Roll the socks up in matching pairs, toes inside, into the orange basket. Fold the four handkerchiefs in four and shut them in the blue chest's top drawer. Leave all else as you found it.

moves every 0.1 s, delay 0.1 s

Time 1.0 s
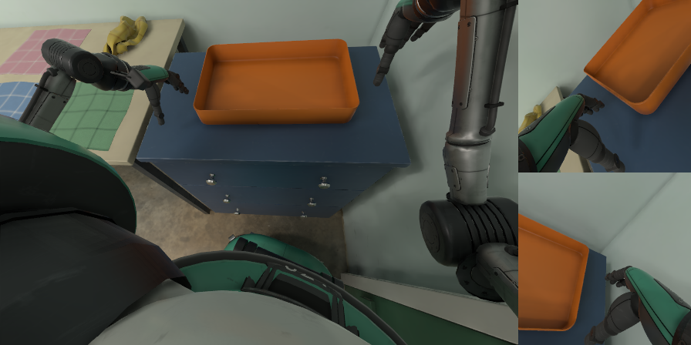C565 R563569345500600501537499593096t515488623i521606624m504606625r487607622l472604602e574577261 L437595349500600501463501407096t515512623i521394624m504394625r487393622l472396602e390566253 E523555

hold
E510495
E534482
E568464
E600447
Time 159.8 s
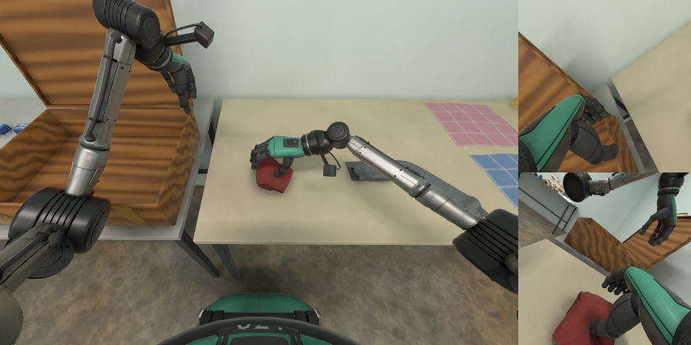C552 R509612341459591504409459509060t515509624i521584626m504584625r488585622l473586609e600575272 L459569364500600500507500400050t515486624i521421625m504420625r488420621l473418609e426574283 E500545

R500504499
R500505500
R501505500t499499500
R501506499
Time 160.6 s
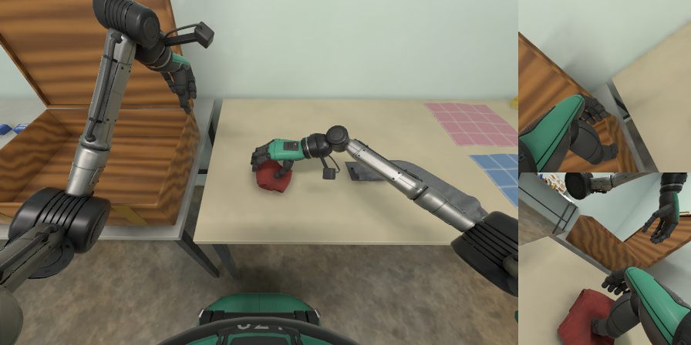C552 R509614341460591504409459509058t514512624i521584626m504584625r488585622l473586609e600576272 L459569364500600500507500400050t515486624i521421625m504420625r488420621l473418609e426574284 E500545

hold
R500501500t500496500
hold
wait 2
R501500499500501499500t501490499i500506500m500506500r500506500l500505499
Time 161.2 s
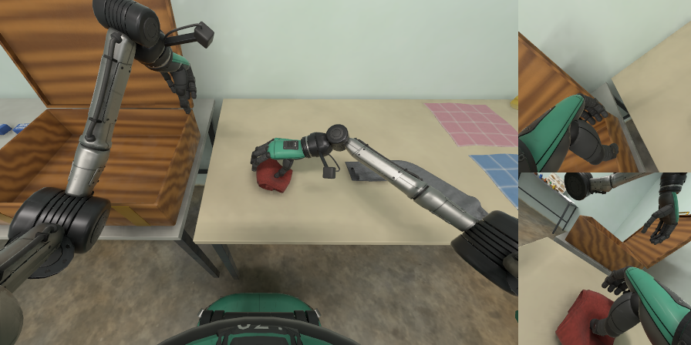C552 R509614341460591504409459509060t515510625i521584626m504584625r488585622l473586609e600576272 L459569364500600500507500400050t515486624i521421625m504420625r488420621l473418609e426574283 E500545

R501498499500503498500t501489499
R501497499500504497500t501489499r500504500l500504499
R501496499500503497500
R502495499500503497500
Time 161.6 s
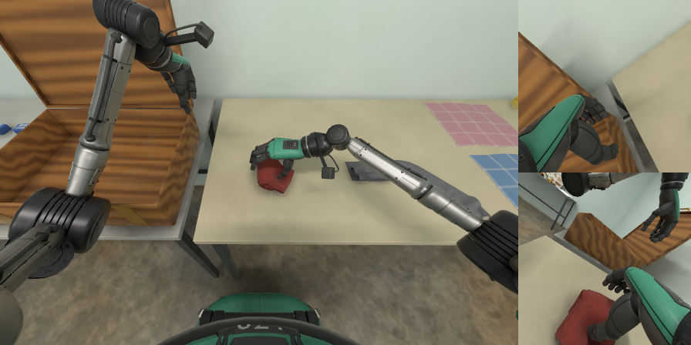C552 R510613341463593505408463513076t516499624i521590626m504590625r487591622l472592608e601575272 L459569364500600500507500400050t515486624i521421625m504420625r488420621l473418609e426574283 E500545

R502496499500503497500t500498500i500501500m500501500r500501500l500501500
R501499499499502497500t499503500
R501503499499501496500t499505501m500501500l500501500
R502505500499500495500
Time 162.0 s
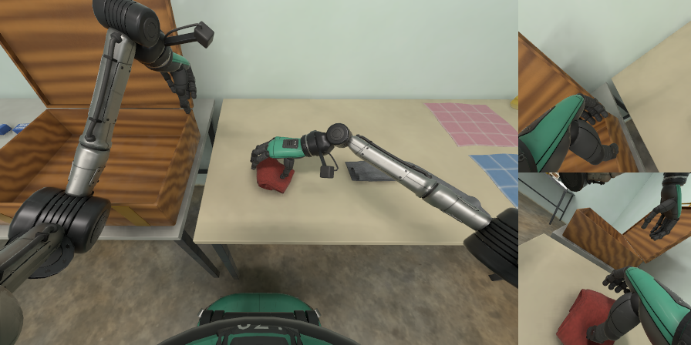C552 R511612340467594506407466516078t516497624i521591626m504591625r487591622l472592608e603573272 L459569364500600500507500400050t515486624i521421625m504420625r488420621l473418609e426574283 E500545

R502505500499500495500
Rt500501500
hold
hold
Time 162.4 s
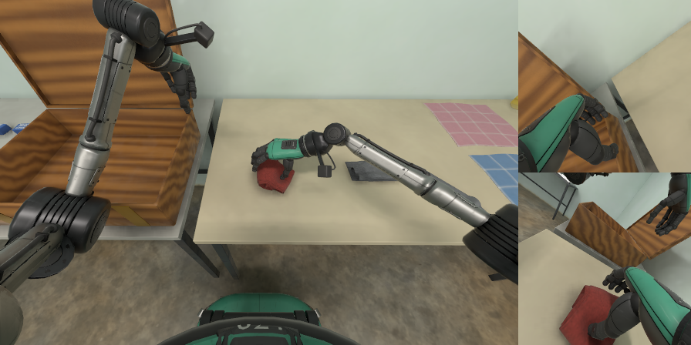C552 R511614340473596505405472517074t515502625i521591626m504591625r487591622l472593608e602572273 L459569364500600500507500400050t515486624i521421625m504420625r488420621l473418609e426574283 E500545

R500500500
R500502500500499500500
R500504499
R500504499
R500504500
R499504500
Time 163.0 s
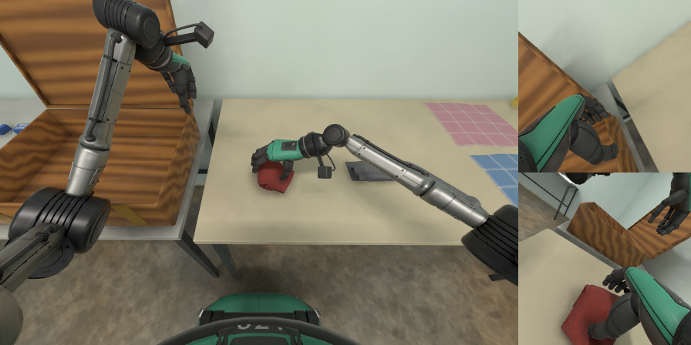C552 R511616340473596504405472516073t515503625i521591626m504591625r487591622l472593608e602573273 L459569364500600500507500400050t515486624i521421625m504420625r488420621l473418609e426574283 E500545

R499504500
R500503500
hold
R500500500
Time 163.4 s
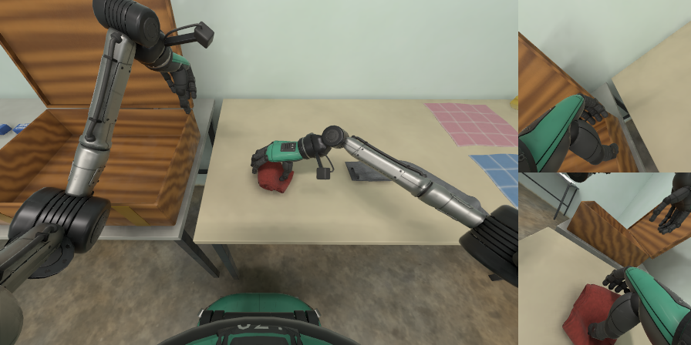C552 R511617340473596505405472516073t515503625i521591626m504591625r487591622l472593608e602573273 L459569364500600500507500400050t515486624i521421625m504420625r488420621l473418609e426574284 E500545

hold
hold
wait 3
Rt500504500i500496500m500495500r500495500l500491501
hold
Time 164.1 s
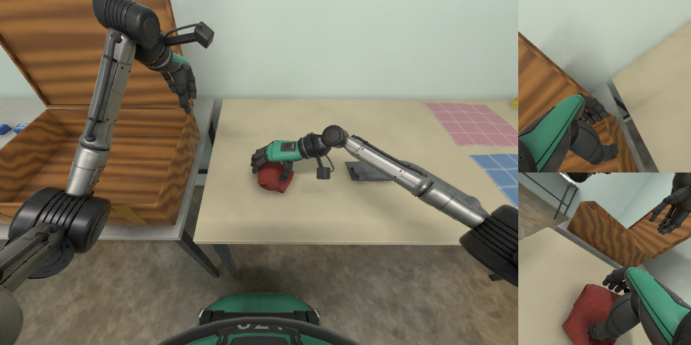C552 R511616340473596505405473516073t515503625i521591626m504591625r487591622l472593608e602573273 L459569364500600500507500400050t515486624i521421625m504420625r488420621l473418609e426574284 E500545

R500500499t500504500i500496500m500495500r500495500l500493501
Rt500504500i500496500m500495500r500495500l500494500
Rt500505500i500496500m500495500r500495500l500494500
Ri500496500m500495500r500495500l500495500
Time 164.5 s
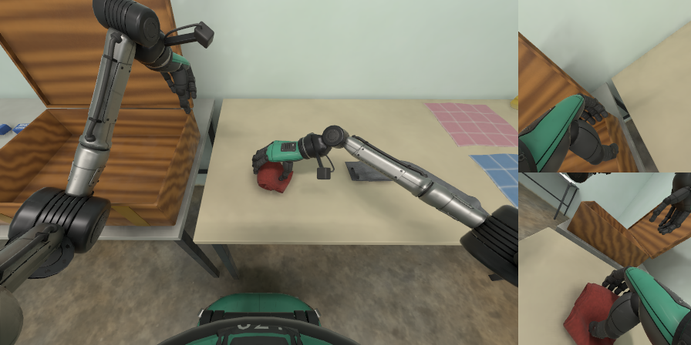C552 R511616340473596504405473516065t515506624i521587626m504586625r487586622l472584609e602573273 L459569364500600500507500400050t515486624i521421625m504420625r488420621l473418609e426574283 E500545

Rt500505500i500496500m500495500r500495500l500494500
Rt500505500i500495500m500495500r500495500l500494500
Rt500505500i500495500m500495500r500495500l500495500
Rt500505500i500495500m500495500r500495500l500495500
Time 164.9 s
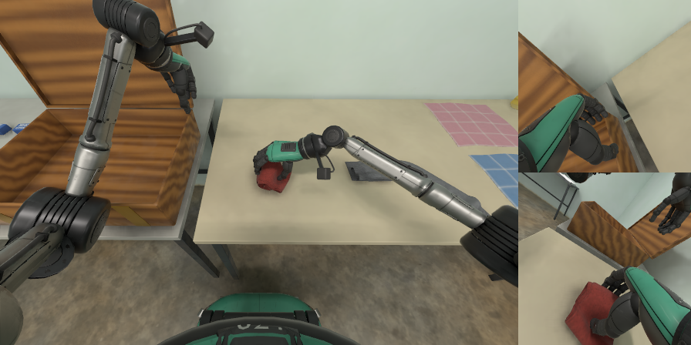C552 R511616340473596504405472516055t515510624i521581626m504579625r488579622l472575609e602573273 L459569364500600500507500400050t515486624i521421625m504420625r488420621l473418609e426574283 E500545

Rt500505500i500494500m500495500r500495500l500495500
Rt500505500i500494500m500495500r500495500l500495500
Rt500505500i500494500m500495500r500495500l500495500
Rt500505500i500494500m500495500r500495500l500495500
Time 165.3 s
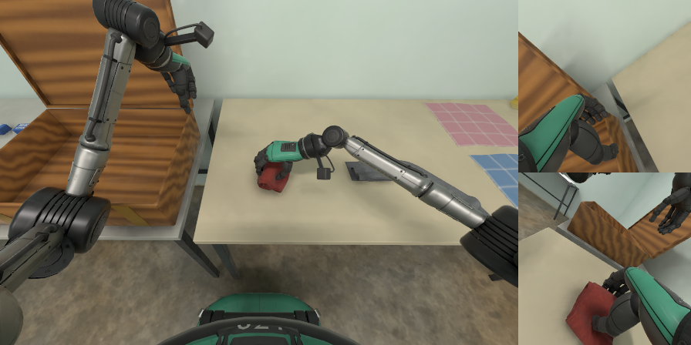C552 R511616340473596504405472516043t515515624i521574626m504573625r488573622l472569609e602573273 L459569364500600500507500400050t515486624i521421625m504420625r488420621l473418609e426574283 E500545

Rt500506500i500494500m500494500r500495500l501495500
Rt500506500i500493500m500494500r500495500l501495500
Rt500506500i500493500m500494500r500495500l500495500
Rt500507500i500493500m500494500r500495500l500495500
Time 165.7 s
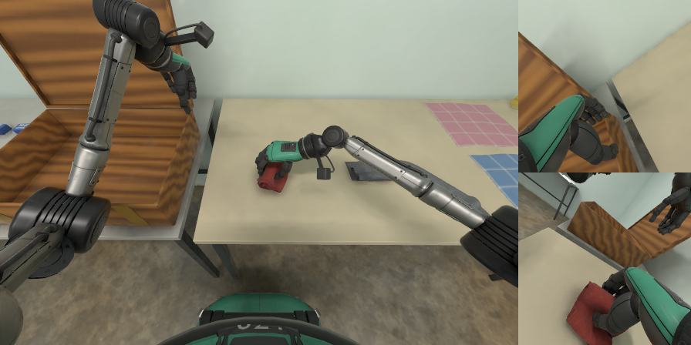C552 R511616340473596504405472516030t515521625i521566626m504566626r488566622l473562609e602573273 L459569364500600500507500400050t515486624i521421625m504420625r488420621l473418609e426574283 E500545

Rt500507499i500492499m500494499r500494500l500495500
Rt500508499i500492499m500494499r500494500l500495500
Rt500508499i500492499m500494499r500494500l500495500
Ri500493500m500495500r500494500l500495500
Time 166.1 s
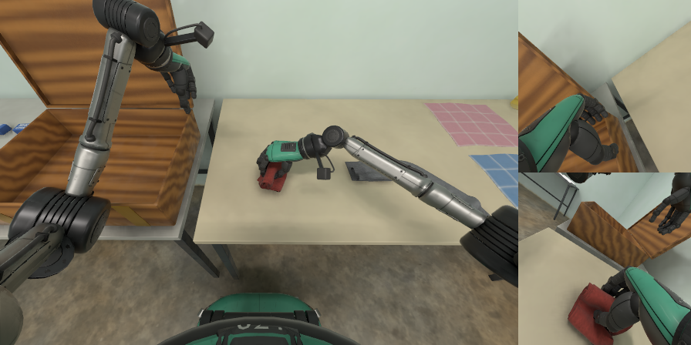C552 R511616340473596505405472516020t515525625i521560626m504560626r488560622l472556609e602573273 L459569364500600500507500400050t515486624i521421625m504420625r488420621l473418609e426574283 E500545

Rt501502499i500492499m500495500r500494500l500495500
Ri500491498m500494500r500494500
Ri499495498m500494499r500494499
Ri499497499m500494500r500495499
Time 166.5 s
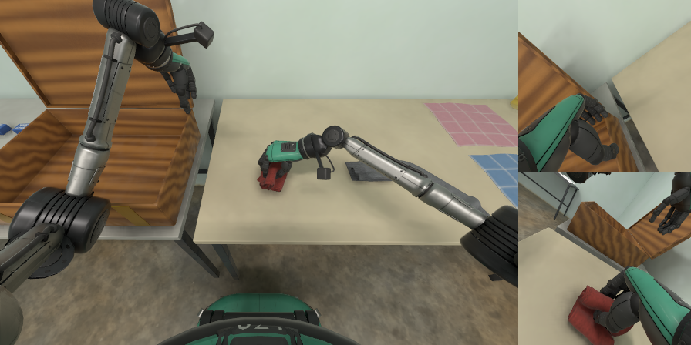C552 R511616340473596505405472516016t515523625i522554626m504554626r487552622l472549609e602573273 L459569364500600500507500400050t515486624i521421625m504420625r488420621l473418609e426574283 E500545

Rt501513498i499494498m500497499
Rt503531491i499484494m501493496
Rt505546481i498475488m501489493
Rt507549476i496473486m501487492
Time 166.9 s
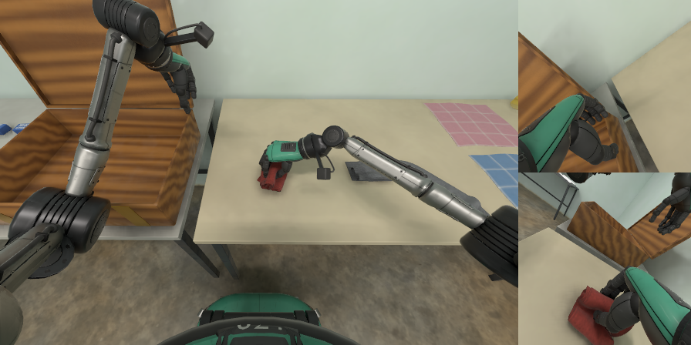C552 R511616340473596505405472516011t514525625i522552626m504551626r487548622l472549609e602573273 L459569364500600500507500400050t515486624i521421625m504420625r488420621l473418609e426574283 E500545

Rt507548476i495473486m502486492
Ri496472485m502485492r502493496
Rt507548476m500484492
Rt507548475i496472485m501483492
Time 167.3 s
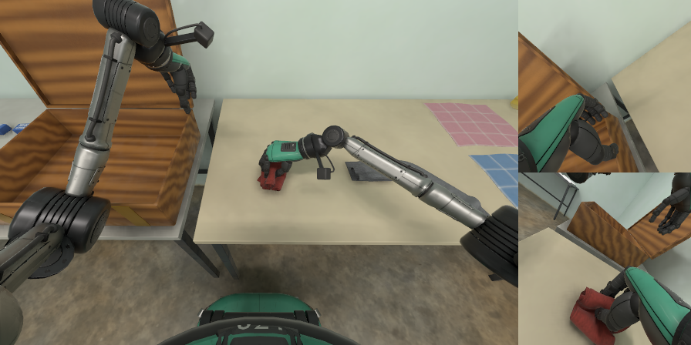C552 R511616340473596505405472516008t514528624i522551626m504552626r487549622l472549609e602573273 L459569364500600500507500400050t515486624i521421625m504420625r488420621l473418609e426574283 E500545

Rt508549475r501494497
R500500501m502483491
hold
R500500500
hold
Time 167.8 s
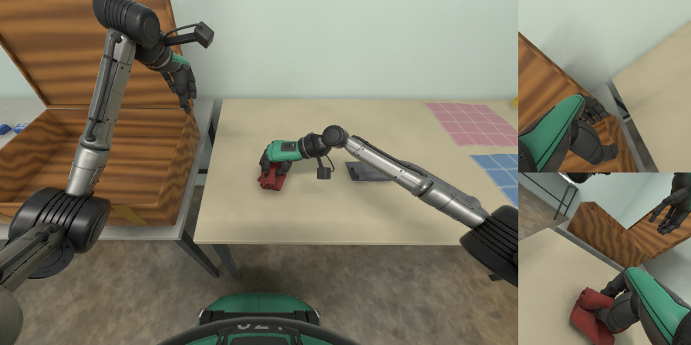C552 R511616340473596504405472516008t514528625i522551626m505551627r487548621l472549609e602573273 L459569364500600500507500400050t515486624i521421625m504420625r488420621l473418609e426574283 E500545

R500500500
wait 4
R500499500
hold
hold
hold
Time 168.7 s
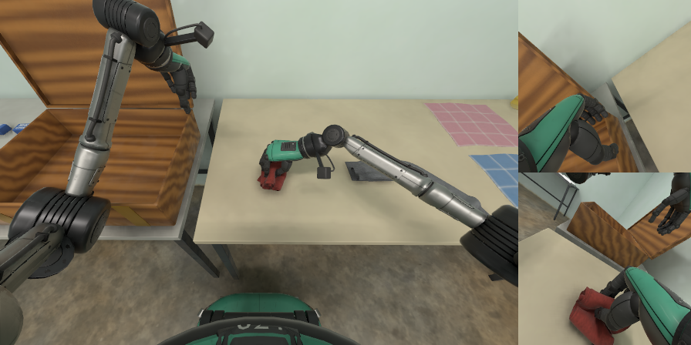C552 R511616340473596505405472516008t514528625i522551626m505551627r487548621l472549609e602573273 L459569364500600500507500400050t515486624i521421625m504420625r488420621l473418609e426574283 E500545

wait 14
R500497500499500495500
R500495500498501490500
R500494500498501488500
R500494500498501487500
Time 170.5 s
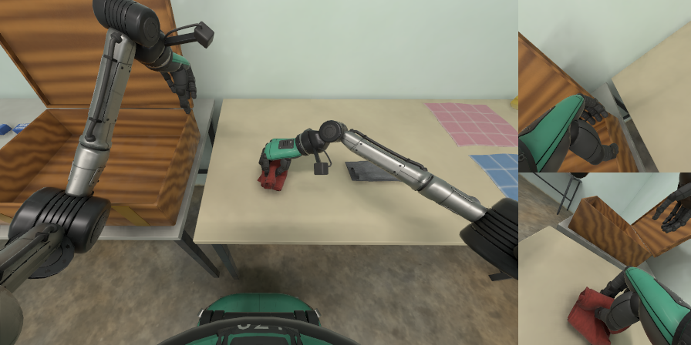C552 R512615340481598503403481517008t514528625i522551626m505551627r487548621l472549609e601571275 L459569364500600500507500400050t515486624i521421625m504420625r488420621l473418609e426574283 E500545

R500494499498501487500
R500494499498501488500
R499494500497501488500
R499494500497501488500t507550474
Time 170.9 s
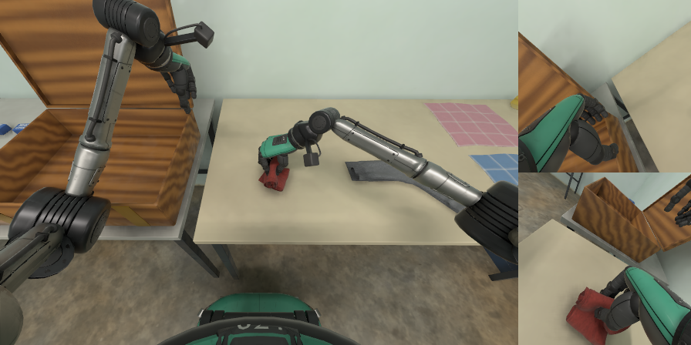C552 R512613340499600500402499519008t514528625i521551626m505551627r487548621l472549609e599567280 L459569364500600500507500400050t515486624i521421625m504420625r488420621l473418609e426574283 E500545

R500495500498501487500
R500495499498501487500
R499496500497501488500
R500497500497501488500
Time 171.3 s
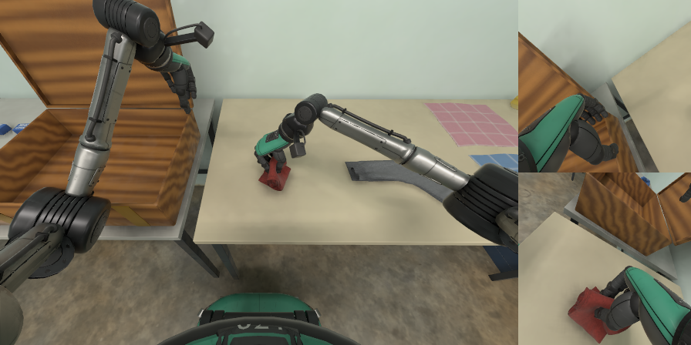C552 R513611340517598497404518520008t514528625i521551626m505551627r487548621l472549609e594563286 L459569364500600500507500400050t515486624i521421625m504420625r488420621l473418609e426574283 E500545

R500497500497501488500
R500497499497501488500
R500498499497501488500
R500498499498500488500
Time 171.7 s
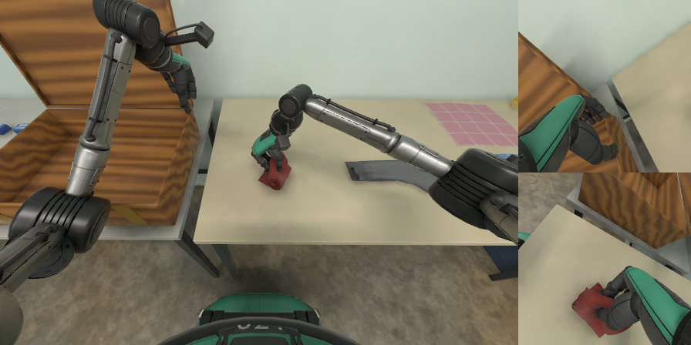C552 R514610339534594492408535521008t514527625i521550626m505551627r487547621l472549609e588560291 L459569364500600500507500400050t515486624i521421625m504420625r488420621l473418609e426574283 E500545

R499497499498500489500
R500498500497501488500
R500498500497501488500
R500498499497501488500
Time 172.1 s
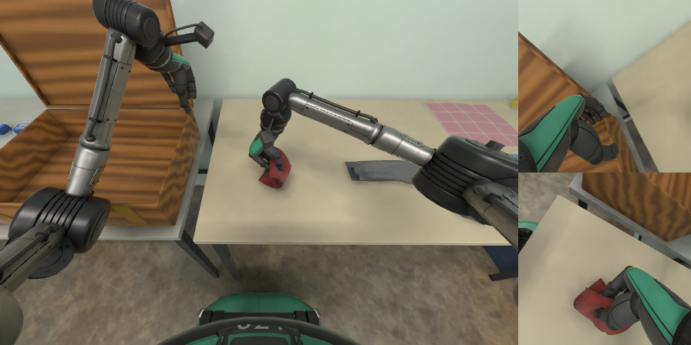C552 R514609339547588489415548520008t514527625i521550626m505551627r487547621l472549609e582557295 L459569364500600500507500400050t515486624i521421625m504420625r488420621l473418609e426574283 E500545

R500498499497501488500
R500498500497501488500
R499499500497500488500
R499501500497500488500
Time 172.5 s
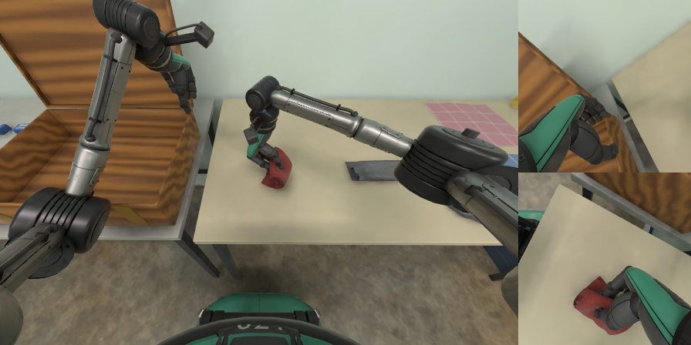C552 R515608339563576484426565519008t514527625i521550625m505550626r487547621l472549609e574555298 L459569364500600500507500400050t515486624i521421625m504420625r488420621l473418609e426574283 E500545

R499503500497500487500
R499502500497500487500
R498502500497500487500
R498503500497499487500
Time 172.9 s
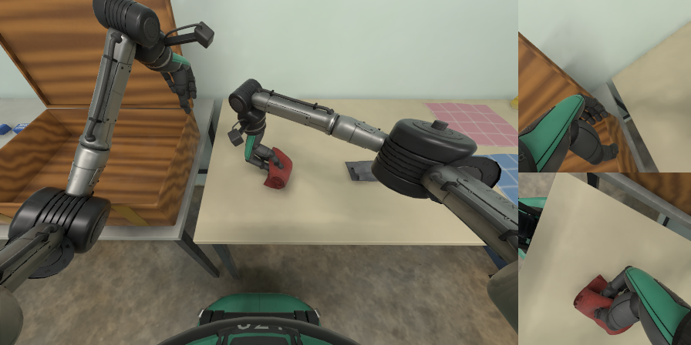C552 R515608339575563481439578515008t514527625i521550625m505550626r487547621l472549609e564553299 L459569364500600500507500400050t515486624i521421625m504420625r488420621l473418609e426574283 E500545

R498503500497499487500
R499503500497500487500
R498504500497500487500
R497506500498500488500
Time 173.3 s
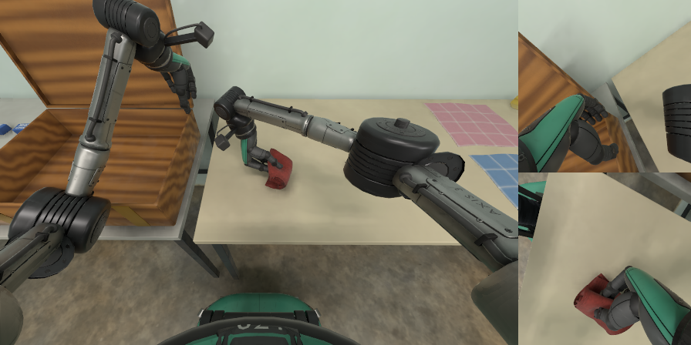C552 R515609339586547478455588511008t514527625i521549625m505550626r487547621l472549609e551552299 L459569364500600500507500400050t515486624i521421625m504420625r488420621l473418609e426574283 E500545

R497508500498500488500
R498508500497500489500
R498504500498499493500
R499501500
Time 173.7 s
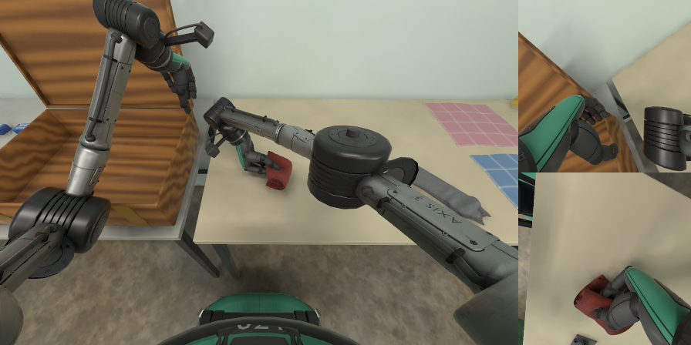C552 R514612339592531476469595507008t515527625i521549625m505550626r487547621l472549609e535552295 L459569364500600500507500400050t515486624i521421625m504420625r488420621l473418609e426574283 E500545

hold
hold
hold
hold
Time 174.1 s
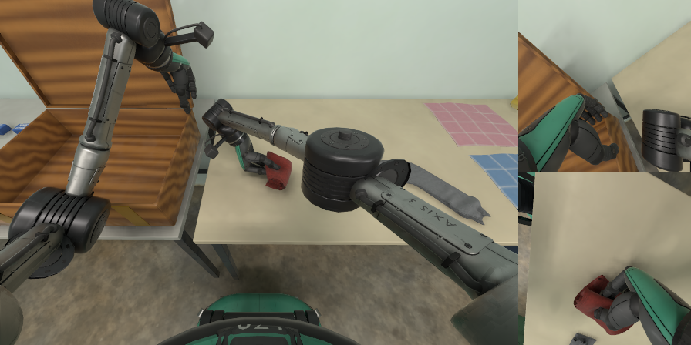C552 R514612339592531477470595507008t515527625i521549625m505550626r487546621l472549609e532552294 L459569364500600500507500400050t515486624i521421625m504420625r488420621l473418609e426574283 E500545

hold
hold
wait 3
R499502499501500503500
R499504499502500507500t507550475l500501500
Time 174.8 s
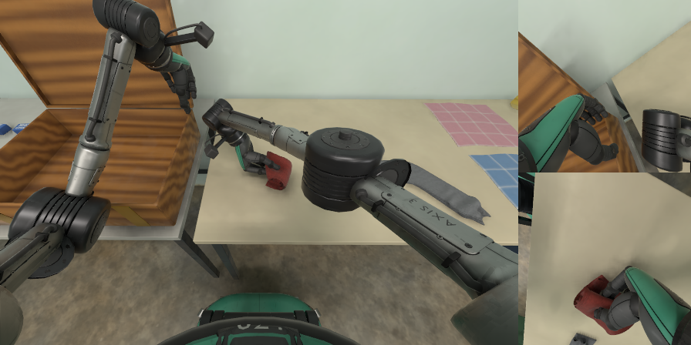C552 R514612339592531477470595507008t515527625i521549625m505550626r487546621l472549609e533552294 L459569364500600500507500400050t515486624i521421625m504420625r488420621l473418609e426574283 E500545

R500503500502501506500t505540483i498484492m500493495r500503500l499506501
R500500500501501503500t502517495i500504499m499509499r499515501l499515501
R499499500501500502500t500498499i500518501m499518499r500518501l500522500
R499499500501500502500t501494500i500519499r500519500l501515499
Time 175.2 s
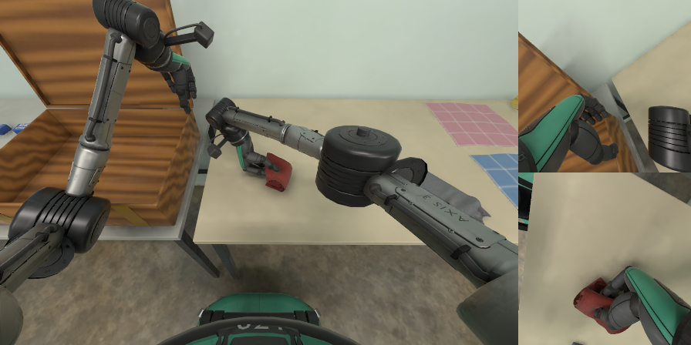C552 R513613339590538478463592510010t514528625i521553626m505554626r487553621l471555610e539553296 L459569364500600500507500400050t515486624i521421625m504420625r488420621l473418609e426574283 E500545

R500499500500500502500t501492500i499515498m500514499r501513500
R500499500500500502500i499509498m500506500r501506500l501504499
Rt500499500i500501500m500501500
R500499499501500502500i500497501r500499500e506496503
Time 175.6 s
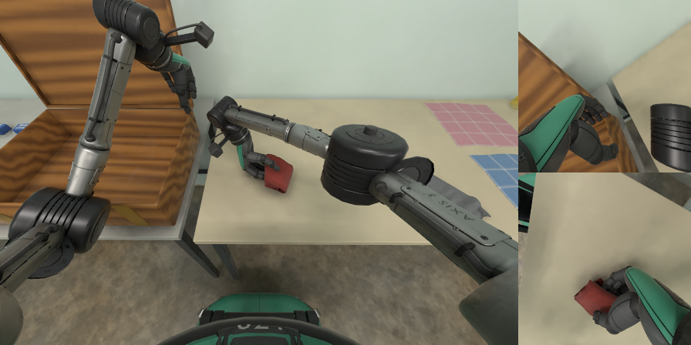C552 R513613339589541478460591510034t515523624i521572625m504571625r487571621l472570609e542553297 L459569364500600500507500400050t515486624i521421625m504420625r488420621l473418609e426574283 E500545

Rt500507499i500500501m501500500r500498500l500499500e506496503
R500499500500500502500t501515497i500497499m500499499r500498500
R499500500500500502500t501519496i500494499m500497499r500498500l500498500
R498499501501500503500t501512497i500495499
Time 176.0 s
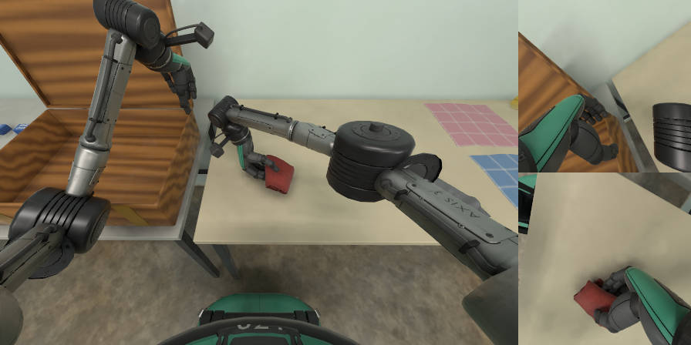C552 R513613339588543479458590511027t516529623i521572625m504571625r488570621l472572609e544552298 L459569364500600500507500400050t515486624i521421625m504420625r488420621l473418609e426574283 E500545

R495499501502500505500t500501500i500499500m500499500r499500500l500500501
R492498502502500508500t499489502i500502500m500503501r500503500l500503500
R490498503502500510500t499483503i500504501m500504501r500505500l500504500
R489499503502500510500t499485502l500504500
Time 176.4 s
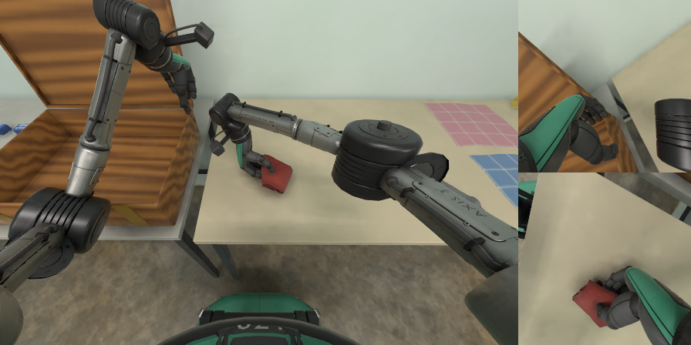C552 R512613340585549480453587512018t516536622i521569625m504569624r487569621l472572609e546552298 L459569364500600500507500400050t515486624i521421625m504420625r488420621l473418609e426574283 E500545

R489499502503501510500t500492501
R490498502503501510500t500497500i500501500m500502500r500501500
R492494502503500512500t500494500i500505500m500506500r500505500l500505500
R494489502503500513500t500495500i500505500
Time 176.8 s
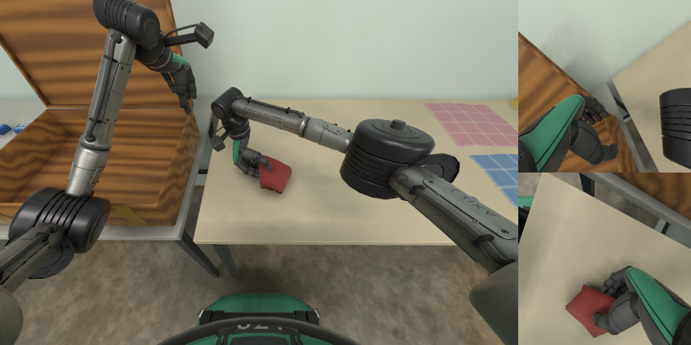C552 R506613341575563481439578516038t515520624i521573626m504573625r488574621l472576609e551552299 L459569364500600500507500400050t515486624i521421625m504420625r488420621l473418609e426574283 E500545

R495486501503500514500
R495486501503500514500
R495487501504500513500
R497486501504500513500t500498500i500502500m500502500r500502500l500502500
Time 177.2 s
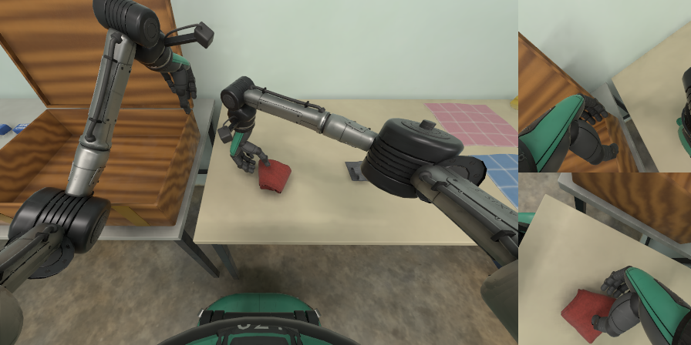C552 R503609342561578485425563519047t515516624i521578626m504578625r487579621l472581609e560553299 L459569364500600500507500400050t515486624i521421625m504420625r488420621l473418609e426574283 E500545

R505486499504502514500t500496500i500504500m500504500r500504500l500504500
R514486497504504515500
R519486495504505515500
R519486495505505514500
